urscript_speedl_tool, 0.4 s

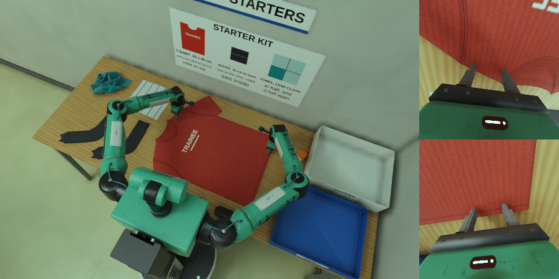R 408 1455 746, -1 100 1, 39 -1 92, 59. L -160 1453 985, 0 100 0, -40 0 -92, 59. Base. Camera 2303, 2 88 48, 100 -3 0

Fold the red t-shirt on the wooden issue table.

speedl(in_tool([-0.001, -0.002, 0.043, 0.00, 0.00, 0.00]), a=5) # right
rq_move(118) # right
speedl(in_tool([0.000, 0.000, 0.041, 0.00, 0.00, 0.00]), a=5) # left
rq_move(118) # left
set_base([0.000, 0.000, 0.000])
